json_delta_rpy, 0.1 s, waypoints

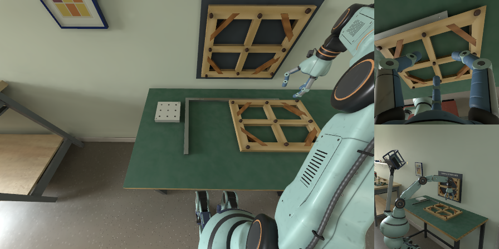R 515 -282 170, 1 0 -100, -71 -71 -1, 69, tips 0 -43 146, 37 21 147, -37 21 146. Base. Camera 49 210 560, 55 1 -83, 1 -100 0

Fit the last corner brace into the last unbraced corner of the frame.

{"arm": {"position": {"x": 0.2, "y": -8.2, "z": -0.2}, "rotation": {"roll": -0.4, "pitch": 0.1, "yaw": -0.1}, "thumb": {"thumb_x": 0.0, "thumb_y": -0.1, "thumb_z": 0.0}, "index": {"index_x": 0.1, "index_y": 0.1, "index_z": -0.1}, "middle": {"middle_x": -0.1, "middle_y": 0.1, "middle_z": -0.1}}}
